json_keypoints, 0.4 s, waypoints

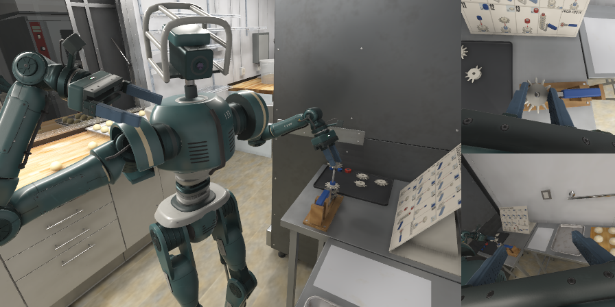R 230 -243 553, 67 64 -37, 67 -74 -8, 110. L 280 487 187, 57 -1 -82, -2 -100 0, 34. Base. Camera 721 -463 677, -68 60 -41, 68 73 -5
{"right": {"points": [149.8, -320.3, 597.2, 186.9, -194.8, 558.6, 273.5, -291.1, 547.5]}, "left": {"points": [211.4, 488.6, 285.1, 279.1, 460.2, 186.5, 280.4, 513.9, 186.5]}, "base": [0.0, 0.0, 0.000]}

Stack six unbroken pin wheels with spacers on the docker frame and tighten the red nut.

{"right": {"points": [149.7, -320.3, 597.0, 186.8, -194.8, 558.3, 273.4, -291.1, 547.3]}, "left": {"points": [211.5, 488.6, 274.7, 279.7, 477.0, 176.1, 280.1, 497.1, 176.1]}, "base": [0.1, 0.0, 0.000]}
